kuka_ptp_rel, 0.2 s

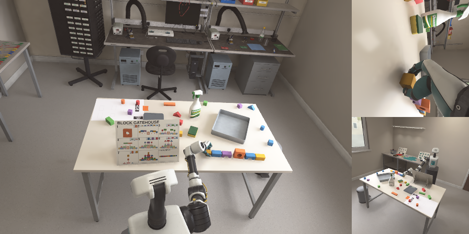R joints 46 23 61 -22 -67 -1, 601 -566 20, -21 -60 -77, 94 -33 0, 32, tips 15 22 125, 24 69 126, 7 69 126, -10 43 56, -22 42 51. Torso joints 230. Base. Camera -340 142 1256, 71 -31 -63, -33 -94 10

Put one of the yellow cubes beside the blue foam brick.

GRIP(37.8)
SET_thumb({thumb_x 0.3, thumb_y -5.5, thumb_z 0.1})
SET_index({index_x 0.1, index_y 4.5, index_z -0.5})
SET_middle({middle_x 0.1, middle_y 5.7, middle_z 0.6})
